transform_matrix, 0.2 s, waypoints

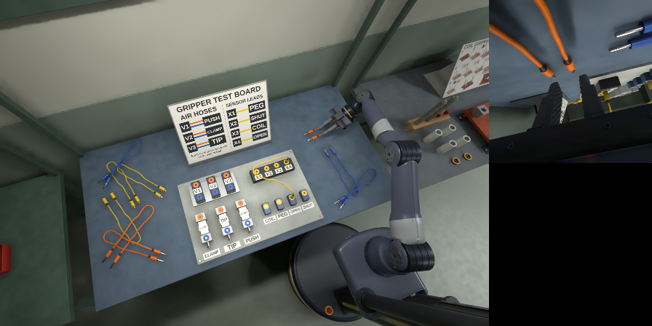R 680 -6 54, -9 77 -63, -99 -12 0, 25. Base. Camera 241 605 1086, 35 -16 -92, -34 -94 3
matrix: 0.078 -0.993 -0.093 0.680 -0.629 -0.121 0.768 -0.006 -0.774 -0.001 -0.634 0.054; gripper: 0.025
base: 0.000 0.000 0.000

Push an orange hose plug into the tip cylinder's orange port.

matrix: 0.078 -0.993 -0.093 0.677 -0.629 -0.121 0.768 0.003 -0.774 -0.001 -0.634 0.045
base: 0.000 0.001 -0.001
